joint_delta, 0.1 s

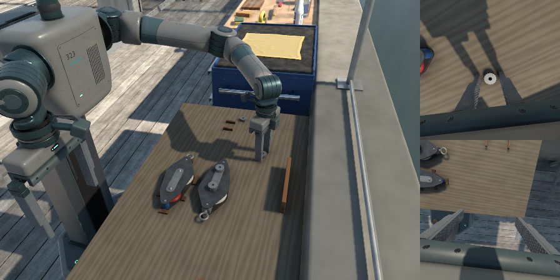R joints -2 116 7 123 -66 80 -147, 410 -470 262, 0 0 -100, 0 -100 0, 128. L joints 80 19 -89 74 -99 85 38, 702 92 14, 0 0 -100, 29 96 0, 45. Torso joints 714. Base. Camera 834 -784 739, -28 75 -60, 95 32 -4

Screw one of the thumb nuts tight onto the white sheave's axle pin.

L500500500500500500501460 B500500500
